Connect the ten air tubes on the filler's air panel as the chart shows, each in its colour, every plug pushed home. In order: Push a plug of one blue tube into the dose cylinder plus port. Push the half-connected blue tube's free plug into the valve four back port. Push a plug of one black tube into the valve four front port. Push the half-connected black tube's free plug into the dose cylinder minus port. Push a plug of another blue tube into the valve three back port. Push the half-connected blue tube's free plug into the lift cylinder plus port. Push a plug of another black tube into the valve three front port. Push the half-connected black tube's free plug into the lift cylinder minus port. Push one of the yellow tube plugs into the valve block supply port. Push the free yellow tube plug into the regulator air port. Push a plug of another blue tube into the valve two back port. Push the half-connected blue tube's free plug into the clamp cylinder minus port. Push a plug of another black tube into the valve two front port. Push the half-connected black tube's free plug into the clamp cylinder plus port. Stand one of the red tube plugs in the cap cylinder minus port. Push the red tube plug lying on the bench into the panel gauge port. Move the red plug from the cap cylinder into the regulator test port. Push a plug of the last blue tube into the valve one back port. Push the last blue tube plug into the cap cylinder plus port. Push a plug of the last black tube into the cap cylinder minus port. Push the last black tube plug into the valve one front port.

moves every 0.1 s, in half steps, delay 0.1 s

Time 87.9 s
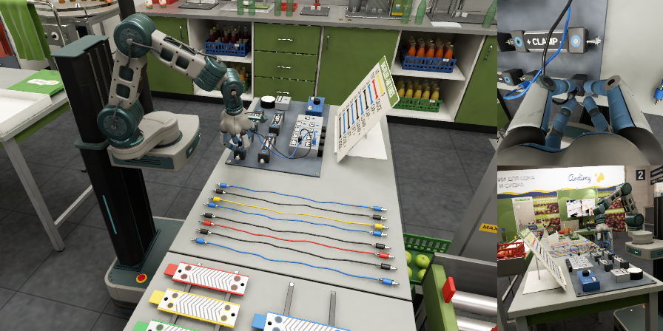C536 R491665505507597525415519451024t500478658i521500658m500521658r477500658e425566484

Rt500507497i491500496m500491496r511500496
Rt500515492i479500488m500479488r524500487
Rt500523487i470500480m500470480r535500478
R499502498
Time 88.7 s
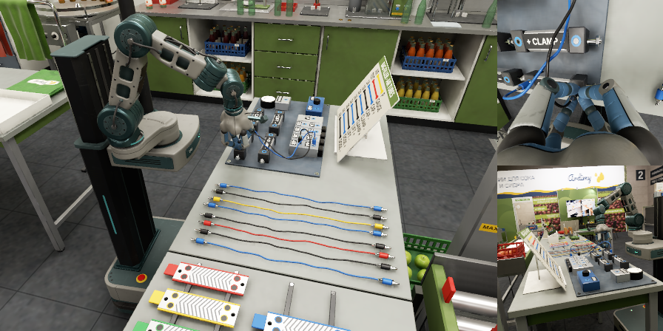C536 R491666505507596525415519451006t500484656i509500653m500509653r480500657e426566484

R500516500
R498518501
R498518501t500519489i478500484m500478484r535500478
R500514500
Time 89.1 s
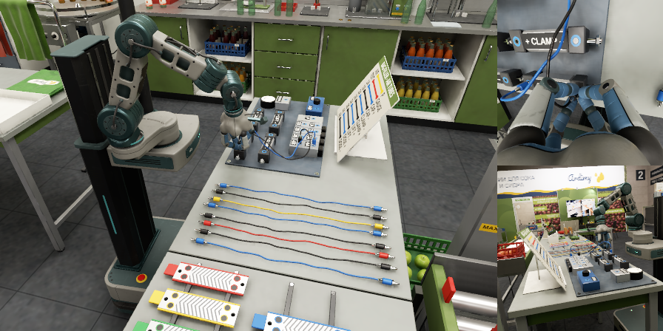C536 R491667506507596526415519451005t500484655i509500653m500509653r480500657e426566484

R497514499
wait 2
R498510501r534500478
R498506501t500511494i488500492m500488492r524500486
Rt500499500i505500501m500505501r507500496
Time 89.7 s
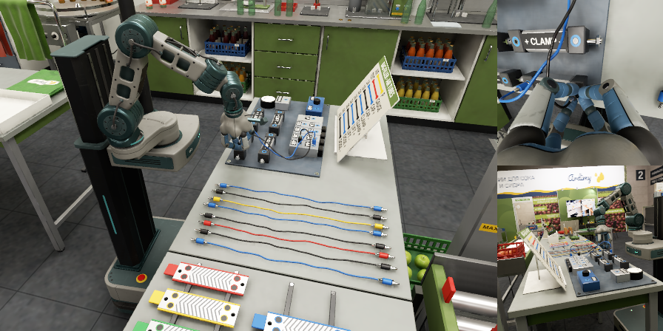C536 R491667506507596526415519451005t500484655i509500653m500509653r480500657e426566484

Rt500492502i514500505m500514505r497500500
R498506501t500492502i514500504m500514504r497500500
Rt500492502r497500500
Rt500495501
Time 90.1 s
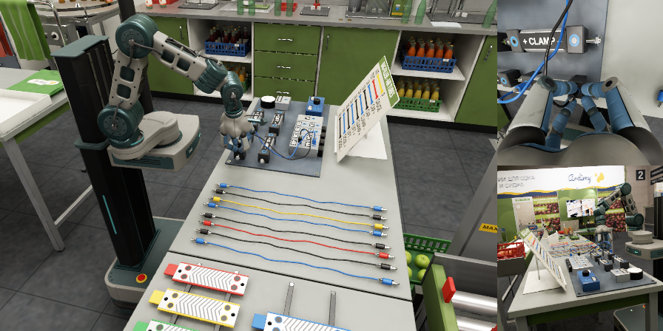C536 R491668506507597525415519452024t500477657i521500657m500521657r477500657e426566485

R500496500t500493501i505500501m500505501r496500500
R501476497498498501500
R499450494495498502500t500495500r498500500
R494426483490498502500
